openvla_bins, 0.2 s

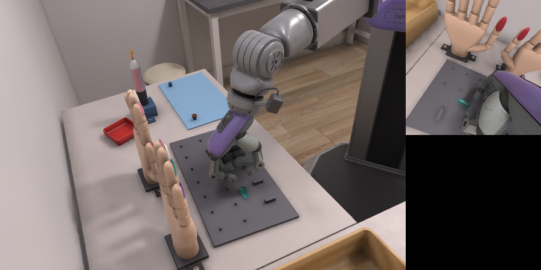R 76 81 666, 42 80 43, -90 42 10, 4, tips 17 32 104, 18 64 105, 6 36 87, -8 31 78, -18 32 70. Base. Camera 1312, -11 -78 -61

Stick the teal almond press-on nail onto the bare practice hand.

129 129 130 119 119 146 8 128 128 128 128 128 128 128 128 128 128 128 128 128 128 128 128 128 128
